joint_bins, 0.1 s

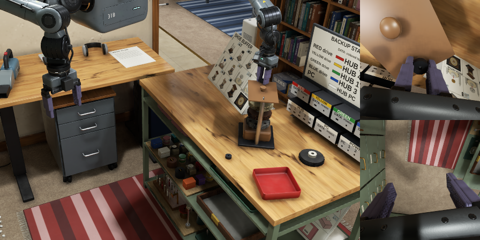R joints 16 109 -21 130 -75 12 125, 299 -463 394, 0 0 -100, 0 100 0, 94. L joints 102 49 -129 84 -61 11 -154, 522 405 256, 0 0 -100, -99 16 0, 26. Torso joints 677. Base. Camera 1325 -1101 1099, -54 64 -54, 75 66 3

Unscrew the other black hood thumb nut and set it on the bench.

128 128 128 128 128 128 128 255 125 129 133 127 125 127 148 0 128 128 128 128
